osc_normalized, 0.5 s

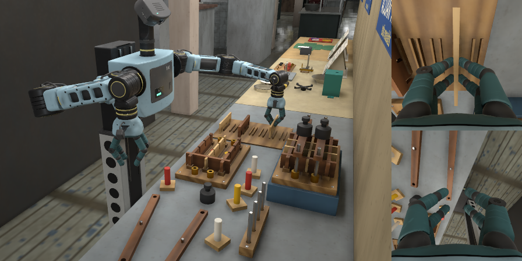R 272 -498 218, 0 0 -100, -94 -34 0, 28, tips 19 -22 131, 19 22 131, -19 22 131, -19 -22 131. L 548 336 71, 0 0 -100, 100 0 0, 1, tips 19 8 131, 19 -10 131, -19 -10 130, -19 8 131. Base. Camera 797 -1253 693, -36 85 -39, 92 39 0

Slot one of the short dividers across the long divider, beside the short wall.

[0.000, -0.001, -0.003, 0.000, 0.000, 0.000, 0.51, 0.000, 0.000, 0.000, 0.000, 0.000, 0.000, 0.000, 0.000, 0.000, 0.000, 0.000, 0.000, -0.200, -0.477, 0.411, -0.001, 0.004, -0.479, 1.00, 0.000, 0.000, 0.000, 0.000, 0.000, 0.000, 0.000, 0.000, 0.000, 0.000, 0.000, 0.000, 0.000, 0.000, 0.000]
